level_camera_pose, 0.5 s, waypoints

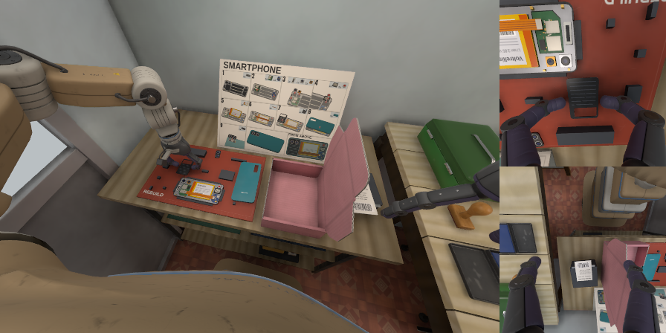R 290 266 90, 0 100 0, -97 0 25, 126, tips 0 -74 146, 0 74 147. L -232 529 386, 0 100 0, -98 0 22, 48, tips 0 33 130, 0 -32 131. Base. Camera 542, 0 80 59, 100 0 0
R572566273500600500403500525126t500500500i500500500 L442632346500600500402500522048t500500500i500500500 B500500500

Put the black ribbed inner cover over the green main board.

L442632346500600500402500522037t500493500i500507500
